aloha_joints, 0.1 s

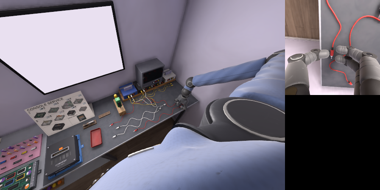R joints 73 85 -119 108 -48 -21 107, 410 -672 27, 0 -11 -99, 100 3 -1, 16, tips 0 -20 158, 15 19 160, -15 19 160. Torso joints 940. Base. Head -29 52. Camera 120 -47 929, 54 -29 -79, -48 -88 0
[1.270, 1.482, -2.081, 1.894, -0.833, -0.363, 1.867, 0.11, 0.000, -0.020, 0.158, 0.015, 0.019, 0.160, -0.015, 0.019, 0.160, 0.940, 0.000, 0.000, 0.000, -0.499, 0.900]

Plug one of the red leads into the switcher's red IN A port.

[1.265, 1.478, -2.082, 1.885, -0.826, -0.359, 1.872, 0.11, 0.000, -0.020, 0.158, 0.015, 0.019, 0.160, -0.015, 0.019, 0.160, 0.940, 0.000, 0.000, 0.000, -0.499, 0.899]
